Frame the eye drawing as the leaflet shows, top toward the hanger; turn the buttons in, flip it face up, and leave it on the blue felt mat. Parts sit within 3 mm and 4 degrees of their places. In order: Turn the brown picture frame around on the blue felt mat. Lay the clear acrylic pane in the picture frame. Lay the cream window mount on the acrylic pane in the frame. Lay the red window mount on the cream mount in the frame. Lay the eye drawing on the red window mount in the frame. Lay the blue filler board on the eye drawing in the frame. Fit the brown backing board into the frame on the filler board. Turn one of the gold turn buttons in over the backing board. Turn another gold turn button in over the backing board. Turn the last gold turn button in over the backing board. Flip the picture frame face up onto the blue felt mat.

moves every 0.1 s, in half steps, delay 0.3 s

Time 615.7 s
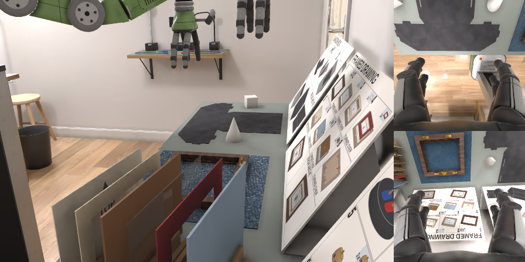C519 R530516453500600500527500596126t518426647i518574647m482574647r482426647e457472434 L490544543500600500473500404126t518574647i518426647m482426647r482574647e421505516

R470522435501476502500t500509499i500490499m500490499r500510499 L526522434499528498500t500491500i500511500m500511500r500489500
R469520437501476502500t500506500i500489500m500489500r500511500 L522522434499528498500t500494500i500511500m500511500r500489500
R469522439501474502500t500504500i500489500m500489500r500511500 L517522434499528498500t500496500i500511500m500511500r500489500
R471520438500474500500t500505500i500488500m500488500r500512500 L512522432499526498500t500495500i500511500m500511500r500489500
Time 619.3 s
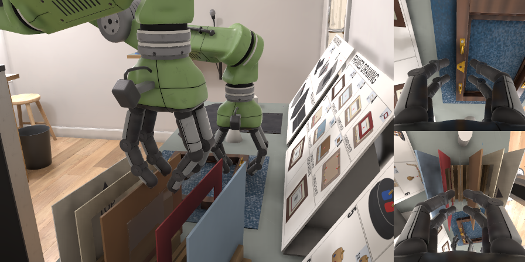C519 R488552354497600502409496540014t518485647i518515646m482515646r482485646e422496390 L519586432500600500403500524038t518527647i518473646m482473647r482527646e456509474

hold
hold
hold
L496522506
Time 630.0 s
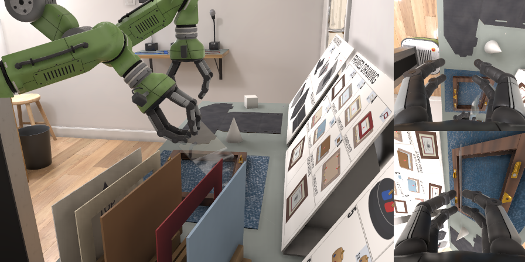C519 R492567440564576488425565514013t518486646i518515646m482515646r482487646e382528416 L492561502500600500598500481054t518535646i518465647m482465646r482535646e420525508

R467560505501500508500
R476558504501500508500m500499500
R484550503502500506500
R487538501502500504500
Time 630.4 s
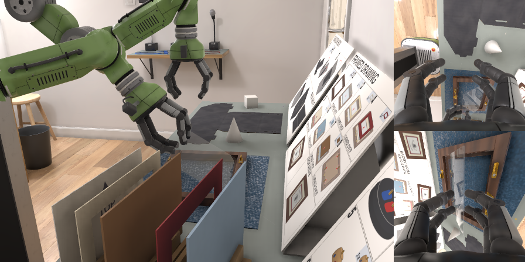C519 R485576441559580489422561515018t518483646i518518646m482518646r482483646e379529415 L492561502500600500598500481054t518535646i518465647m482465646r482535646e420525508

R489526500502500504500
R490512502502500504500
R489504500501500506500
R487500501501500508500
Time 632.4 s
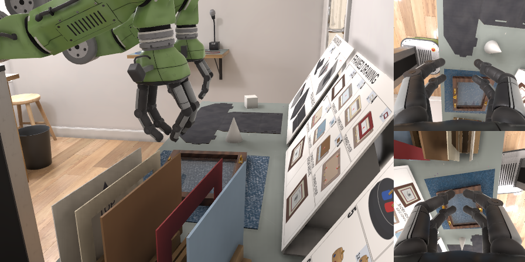C519 R485554404506600500407506537015t518485646i518515646m482515646r482485646e405512412 L492561502500600500598500481054t518535646i518465647m482465646r482535646e420525508

R461496404
R456504403499500503500
R453508402
R459508409
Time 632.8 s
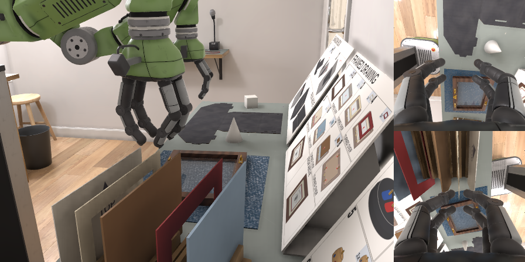C519 R481549385498600502409497541014t518485647i518515647m482515646r482485646e410503405 L492561502500600500598500481054t518535646i518465647m482465646r482535646e420526508

R472506445
R489500481
hold
hold
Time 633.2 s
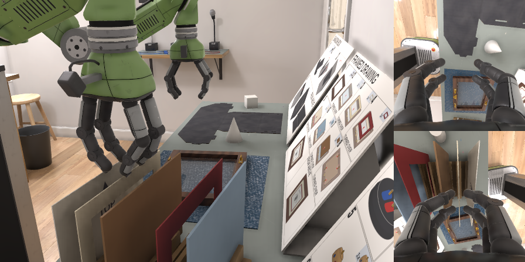C519 R471551363497600502409496541014t518485647i518515647m482515646r482485646e407503399 L492561502500600500598500481054t518535646i518465647m482465646r482535646e420526508

hold
hold
hold
R498498501
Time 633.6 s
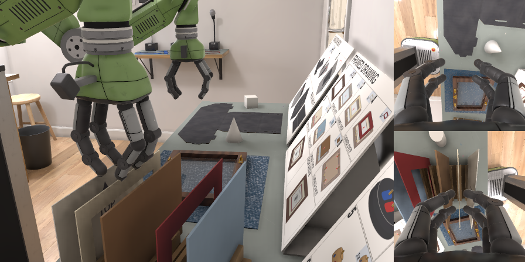C519 R471551362497600502409496541014t518485647i518515647m482515646r482485646e406503398 L492561502500600500598500481054t518535646i518465647m482465646r482535646e420526508

hold
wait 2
R498520501
R496540502t500503500i500497500m500497500r500502500
R496536502t500505500i500495500m500495500r500504500
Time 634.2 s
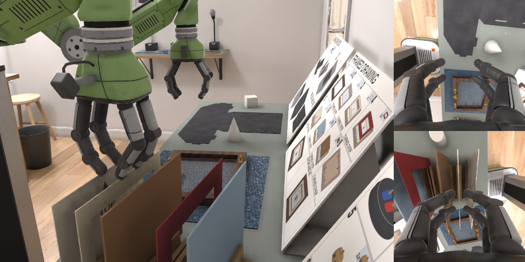C519 R471551362497600502409496541014t518485647i518515647m482515646r482485646e406503398 L492561502500600500598500481054t518535646i518465647m482465646r482535646e420526508

R498518501t500506500i500495500r500504500
R498506501499500498500t500506500i500495500m500495500r500504500
Rt500505500i500495500m500495500r500504500
Rt500505500i500495500m500495500r500504500
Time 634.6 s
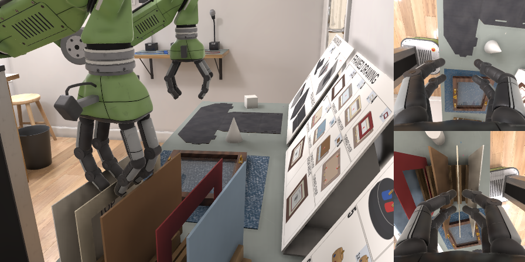C519 R471558362496600502409496541008t518489647i518512647m482512647r482487646e406506398 L492561502500600500598500481054t518535646i518465647m482465646r482535646e420526508

R498494501t500501500i500495500m500495500r500505500
R500476500i500499499m500500499r500505500
R502456504t500508497i500490496m500491496r500507497
R507450517t500521489i500474485m500474485r500524486 L498498501
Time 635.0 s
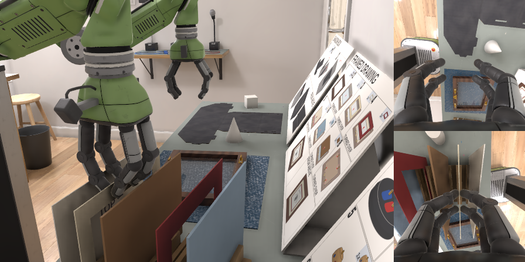C519 R471558362497600501409497541000t518493647i518508647m482508647r482491646e405507398 L492561502500600500598500481054t518535646i518465647m482465646r482535646e420526508

R514458538t500530480i500460471m500460471r500536473
R529472568t500532477i500456465m500458466r500539468
R541486595t500531478i500457465m500459467
R549492609m500459468r500539470
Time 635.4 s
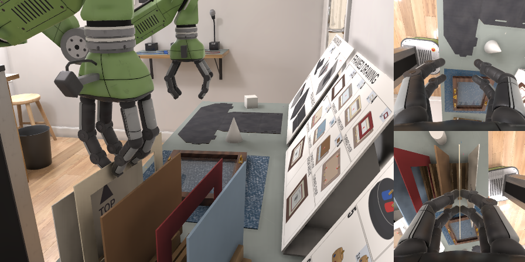C519 R472550365497600501409497541000t518495647i518507647m482506646r482494646e406503399 L492560501500600500598500481054t518535646i518465647m482465646r482535646e420526508

R551492613r500538470
R548494612
R543494610501500497500
R532500599501496491500e510510533
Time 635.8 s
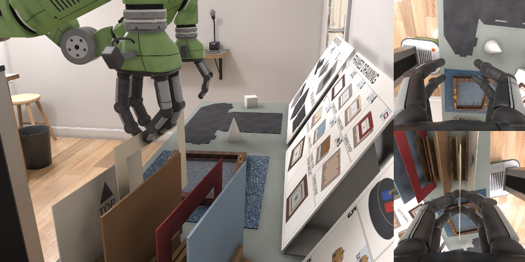C519 R481547385497600501409497541000t518496646i518507646m482506646r482495645e410502404 L492561502500600500598500481054t518535646i518465647m482465646r482535646e420526508

R518506588498492481500
R497518569495486469500
R482526554494482461500
R472530547493480457500
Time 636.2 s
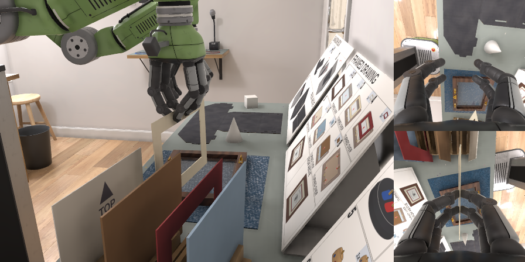C519 R490547408501600500408501539000t518496646i518507646m482505646r482495645e415502411 L492561502500600500598500481054t518535646i518465647m482465646r482535646e420526508

R472532545492480456500
R473532542492480456500
R473532544492480456500
R473532544494480455500
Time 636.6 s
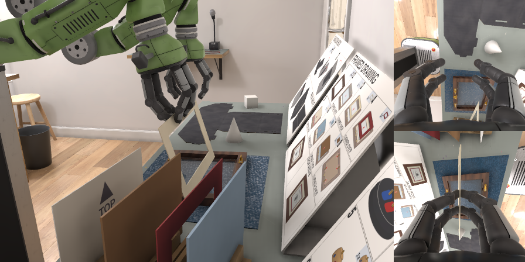C519 R488552420529596496408529526000t518496646i518507646m482505646r482495645e400515415 L492560502500600500598500481054t518535646i518465647m482465646r482535646e420526508

R473534544493480453500
R473534542491480454500
R475530539493480457500
R484520524496486471500
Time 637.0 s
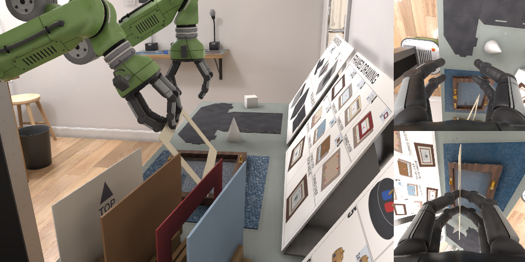C519 R484558428555583497417555512000t519496646i518507646m482505646r482495645e376526414 L492561502500600500598500481054t518535646i518465647m482465646r482535646e420526508

R493508509
hold
hold
hold
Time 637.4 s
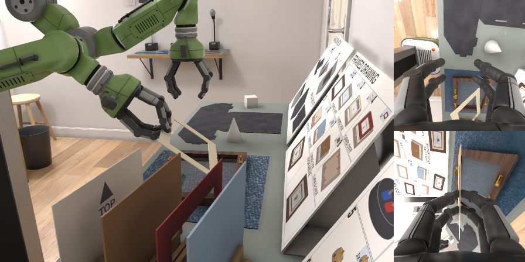C519 R479564436577564502436577499000t519496646i518507646m482505646r482495645e360529407 L492560502500600500598500481054t518535646i518465647m482465646r482535646e420526508

hold
R506514499498498505500
R513530499495496509500
R514530498
R513524499499500503500
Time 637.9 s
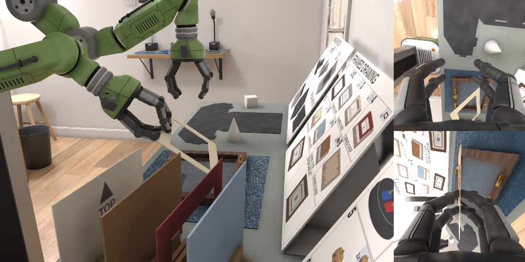C519 R480564436577564502436577499000t519496646i518507646m482505646r482495645e360529407 L492561502500600500598500481054t518535646i518465647m482465646r482535646e420526508

R517518508500512500500
R522512516500522500500t500523485i500465476m500467478r500531479
R527504521500524500500t500508496i500486494m500488495r500512495
R524500520498524501500t500499500i500500501m500500501r500499500
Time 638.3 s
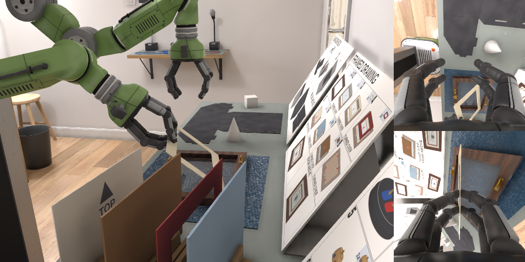C519 R483570436574567501433574496000t519496646i518507646m482505646r482495645e364530409 L492561502500600500598500481054t518535646i518465647m482465646r482535646e420526508

R521494513500516504500t500499500i500501500m500501500
R519486505501508513500t500499499i500502499m500502499r500499499
R523480497503504523500t500499499i500502499m500502499r500499499
R524474494507502525500t500494500i500505500m500505500r500495500
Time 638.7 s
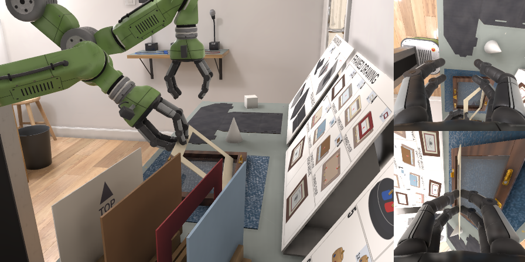C519 R488572439573567491433574506000t519495646i518507647m482506646r482494646e373532412 L492561502500600500598500481054t518535646i518465647m482465646r482535646e420526508

R508476499506502513500t500489500i500509500m500510500r500489501
R486484504504504500500t500491500i500507500r500491501
R470510506502502499500t500495500i500504500m500505500r500495501
R464534507502500504500
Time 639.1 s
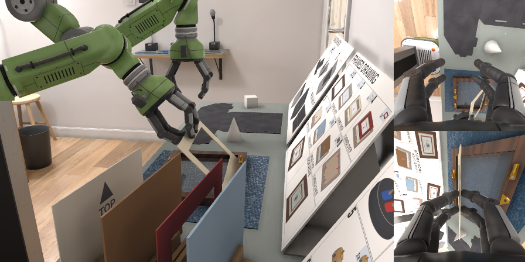C519 R492569440565575487426566511001t519493646i518510647m482509646r482492645e383530417 L492560502500600500598500481054t518535646i518465647m482465646r482535646e420526508

R463552505501500508500
R467560505502500510500
R476560504
R482554503502500506500
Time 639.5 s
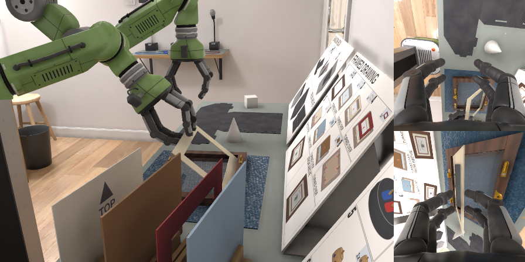C519 R488570441561578488423562514018t518483646i518517647m482517646r482483646e381530415 L492561502500600500598500481054t518535646i518465647m482465646r482535646e420526508

R486540502
R489526500502500504500
R489514500501500506500
R490502502501500506500
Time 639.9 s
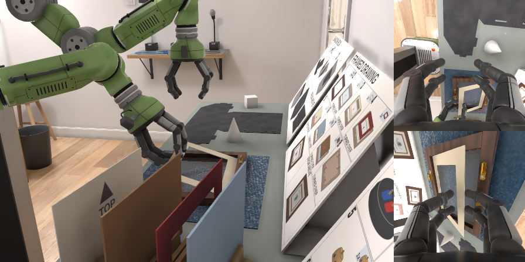C519 R483583442557582489420558515018t518483646i518517647m482517646r482483647e378532414 L492561502500600500598500481054t518535646i518465647m482465646r482535646e420526508

R487500501501500506500
R487498501501500506500m500501501
R492498501502500506500
hold
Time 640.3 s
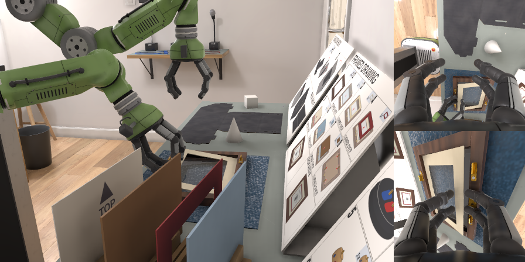C519 R481587442554584490418555516018t518483646i518517647m482517646r482483647e378532414 L492560502500600500598500481054t518535646i518465647m482465646r482535646e420526508

R497498499500500500500
hold
R504494494501500502500t500502500i500498500m500498500r500502500
R524472464503504512500t500504499i500493498m500493498r500506498
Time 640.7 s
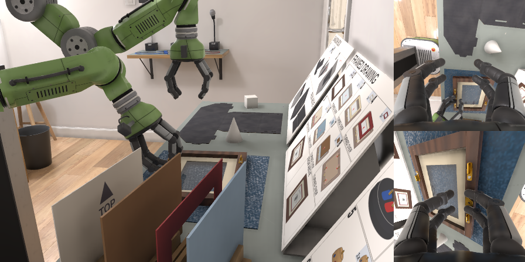C519 R479587442551586491416551516018t518483646i518517647m482517647r482483647e378532414 L492561502500600500598500481054t518535646i518465647m482465646r482535646e420526508

R545446428507510521500t500510496i500484494m500484494r500516494
R555434411508512525500t500515493i500476489m500477489r500523489
R559430409507512527500t500498502i500504502m500505502r500496502
R557430410507510527500m500509504
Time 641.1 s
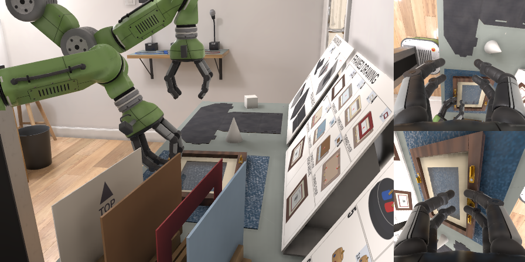C519 R481584439548588491414548517014t518485646i518515647m482515647r482485646e380531415 L492560502500600500598500481054t518535646i518465647m482465646r482535646e420526508

R557430410507510527500t500494503i500511504
R556430408507512527500
R554430409507512525500
R548436410506510524500
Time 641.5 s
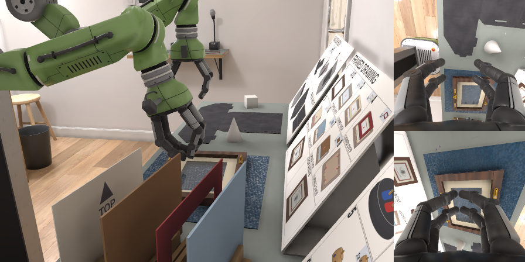C519 R492572423532595493409532526001t518490645i518507644m482508644r482492644e399524416 L492561502500600500598500481054t518535646i518465647m482465646r482535646e420526508

R539444409506510524500
R523454407504508520500
R509464405504506514500
R491478404501504508500
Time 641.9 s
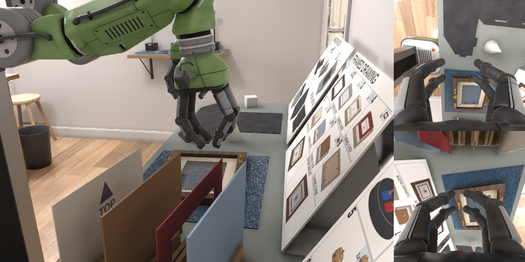C519 R505557401510599498407510536014t518485647i518515647m482514647r482485647e423510409 L492561502500600500598500481054t518535646i518465647m482465646r482535646e420526508

R478488403500502504500
R464498402499502503500
R457504401
R453508401500500500500
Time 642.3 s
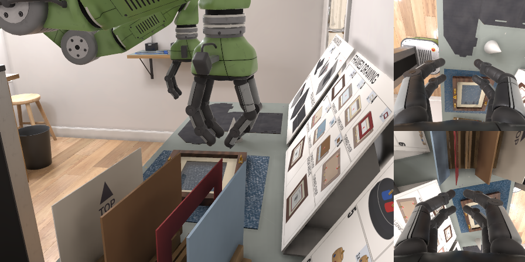C519 R508550383499600501408498540014t518485647i518515647m482514647r482485647e434497399 L492561502500600500598500481054t518535646i518465647m482465646r482535646e420526508

R455508406
R471504443
R489500481
hold
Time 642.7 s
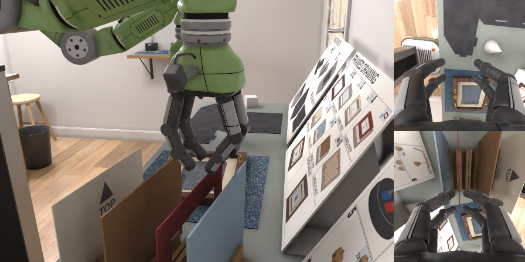C519 R499550359497600502409497541014t518485647i518515647m482514647r482485647e431497389 L492561502500600500598500481054t518535646i518465647m482465646r482535646e420526508

hold
hold
hold
R496522502e501500502 Le502502499
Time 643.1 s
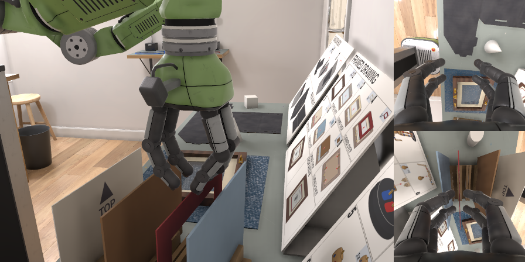C519 R496551351497600502409496541014t518485647i518515647m482514647r482485647e430497386 L492560501500600500598500481054t518535646i518465647m482465646r482535646e420526508

R496542502t500503500i500497500m500497500r500503500
R497536503t500505500i500495500m500495500r500505500
R499516503t500505500i500495500m500495500r500505500
Rt500505500i500495500m500494500r500505500
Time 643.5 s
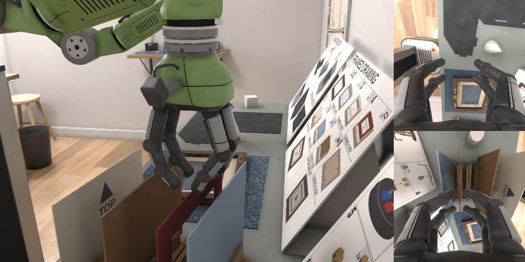C519 R496553351497600501409497541014t518485647i518515647m482514647r482485647e429497386 L492560502500600500598500481054t518535646i518465647m482465646r482535646e420526508

R496500502t500505500i500495500m500494500r500505500
Rt500505500i500495500m500495500r500505500
R498496501t500505498i500492497m500492496r500508497
R498476501t500516491i500476486m500475485r500524486
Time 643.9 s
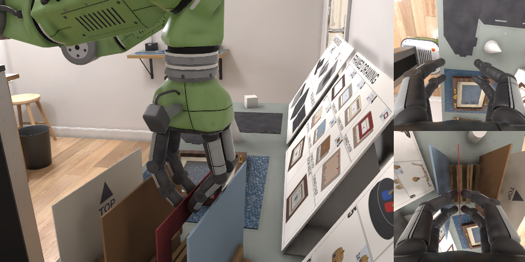C519 R496558351497600501409496541003t519491647i518510647m482509647r482490647e429499387 L492561502500600500598500481054t518535646i518465647m482465646r482535646e420526508

R501456502t500527482i500462472m500461471r500537472
R507452517t500529478i500460467m500458466r500540467
R514458538t500528480i500460469r500539469
R529472568m500460468
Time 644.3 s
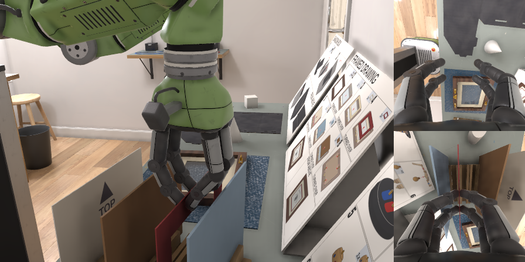C519 R495557351497600501409497541000t519494647i518507647m482507647r482493647e429498387 L492560502500600500598500481054t518535646i518465647m482465646r482535646e420526508

R542484597
R548492610
R549492614
R547494615
